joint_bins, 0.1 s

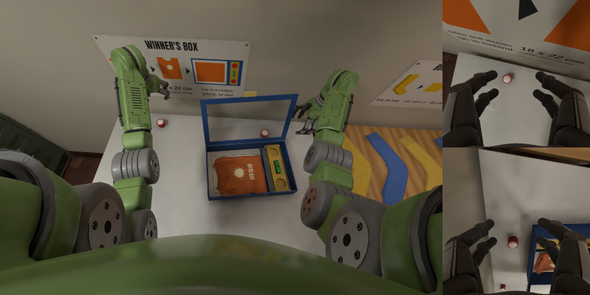R joints 19 28 23 48 143 131 -73, 584 -323 112, -3 21 -98, -99 -15 0, 73, tips 18 -45 146, 18 45 146, -18 45 147, -18 -45 146. L joints 13 -2 66 50 144 112 -128, 618 320 221, 36 8 -93, 20 -98 0, 64, tips 18 40 147, 18 -40 146, -18 -40 147, -18 40 147. Torso joints 789. Base. Camera 96 4 814, 44 3 -90, 7 -100 0

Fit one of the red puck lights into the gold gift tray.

128 127 130 129 125 133 125 150 128 128 128 128 128 128 128 128 128 128 128 128 128 128 127 129 127 129 128 131 128 128 128 128 128 128 128 128 128 128 128 128 124 128 128 128
